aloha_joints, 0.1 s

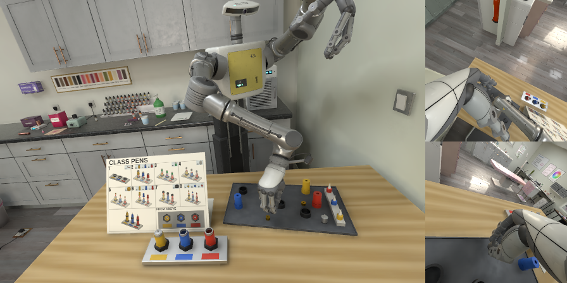R joints 71 45 -92 74 -123 83 -53, 663 -306 64, 0 1 -100, 28 -96 -1, 12, tips 16 34 134, 26 61 136, 7 63 135, -11 46 61. L joints 109 2 -31 35 71 -101 82, 693 -203 585, -43 -54 -73, -79 -17 59, 104, tips 9 10 133, 25 -112 135, 6 -113 135, -11 -113 131. Torso joints 896. Base. Camera 1109 -708 593, -83 38 -40, 46 88 -12
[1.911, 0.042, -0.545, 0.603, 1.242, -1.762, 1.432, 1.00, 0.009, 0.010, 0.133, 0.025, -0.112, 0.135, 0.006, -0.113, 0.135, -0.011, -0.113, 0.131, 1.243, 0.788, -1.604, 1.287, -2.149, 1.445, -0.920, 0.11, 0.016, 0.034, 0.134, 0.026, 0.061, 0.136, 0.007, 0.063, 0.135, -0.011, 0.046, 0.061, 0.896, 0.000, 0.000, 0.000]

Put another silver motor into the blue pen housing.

[1.910, 0.042, -0.545, 0.605, 1.242, -1.762, 1.433, 1.00, 0.009, 0.010, 0.133, 0.025, -0.112, 0.135, 0.006, -0.113, 0.135, -0.011, -0.113, 0.131, 1.243, 0.916, -1.612, 1.363, -2.144, 1.411, -0.960, 0.00, 0.018, 0.051, 0.129, 0.024, 0.051, 0.132, 0.006, 0.056, 0.132, -0.011, 0.046, 0.060, 0.896, 0.000, 0.000, 0.000]
